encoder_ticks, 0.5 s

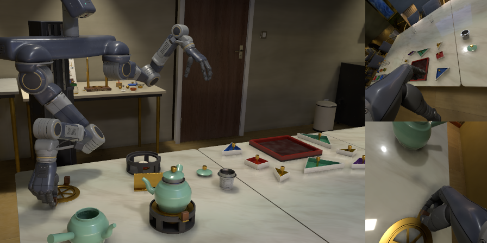R joints -41 37 91 117 -38 -96 -7, 332 -347 22, -19 32 -93, 48 -79 -37, 1, tips 13 34 124, 17 56 125, 6 44 65, -10 41 57, -22 41 52. L joints 97 79 -39 98 87 -105 -5, 334 489 334, 0 0 -100, -100 0 0, 96, tips 15 12 123, 21 -106 124, 4 -106 125, -13 -107 122, -28 -104 102. Torso joints 505. Base. Camera 1258 -1009 606, -53 80 -27, 83 56 3
1578,2472,3081,3379,1616,958,1969,1,13,34,124,17,56,125,6,44,65,-10,41,57,-22,41,52,3146,2952,1609,3159,3042,853,1993,96,15,12,123,21,-106,124,4,-106,125,-13,-107,122,-28,-104,102,505,0,0,2048

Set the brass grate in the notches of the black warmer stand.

1546,2541,2993,3442,1540,870,1839,0,21,65,110,22,29,110,6,45,63,-11,42,56,-22,42,51,3146,2953,1610,3157,3043,852,1992,96,15,12,123,21,-106,124,4,-106,125,-13,-107,122,-28,-104,102,504,0,0,2048
